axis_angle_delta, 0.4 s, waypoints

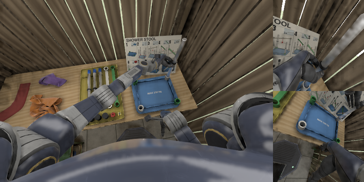R 166 -168 927, -40 2 -92, 89 -26 -39, 96, tips 15 -12 123, 21 106 124, 4 106 125, -13 107 122, -28 104 102. L 545 -305 998, -23 -89 -39, -97 25 0, 18, tips 17 -31 124, 17 -64 125, 5 -63 125, -13 -59 121, -28 -61 109. Base. Head -6 64. Camera 91 -6 1566, 44 -5 -90, -11 -99 0

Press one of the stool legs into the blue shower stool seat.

right position: 0.1 0.0 0.0
left position: -0.3 0.1 -1.7; rotation: 0.61 0.79 0.01 1.2; gripper: 0.3; thumb: 0.5 -4.4 -2.5; index: 0.4 2.6 -1.1; middle: 0.0 1.4 -0.6; ring: 0.1 0.5 -0.2; little: 0.0 0.0 0.0
base: 0.0 0.0 0.0
head: 0.1 -0.2
